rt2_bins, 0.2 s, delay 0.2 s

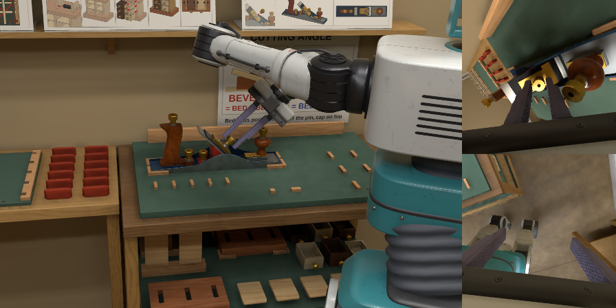R 269 -200 302, 0 0 -100, 0 -100 0, 128. L 338 501 93, -31 63 -71, 0 -74 -67, 28. Base. Camera -977 162 682, 88 23 -42, 27 -96 4

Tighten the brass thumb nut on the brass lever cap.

0 128 128 128 128 128 128 0 128 129 129 90 180 60 222 128 128 128
